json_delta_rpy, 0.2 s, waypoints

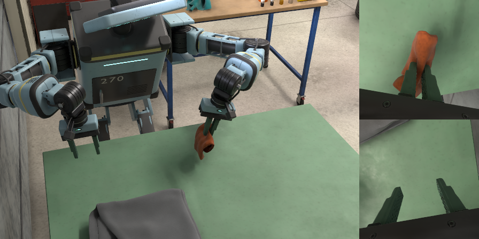R 573 -216 174, 2 11 -99, -15 -98 -11, 58. L 541 203 131, -4 -27 -96, -17 -95 27, 10. Base. Camera 1702 -267 1091, -77 24 -59, 30 95 0

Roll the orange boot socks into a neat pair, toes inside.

{"right": {"position": {"x": 0.0, "y": 0.2, "z": 0.0}, "rotation": {"roll": 0.2, "pitch": 0.2, "yaw": 0.0}}, "left": {"position": {"x": 6.0, "y": 63.6, "z": 19.2}, "rotation": {"roll": 7.0, "pitch": -1.3, "yaw": -0.6}, "grip": 0.06}, "base": {"forward": 0.3, "left": 0.0, "turn_left": 0.0}}
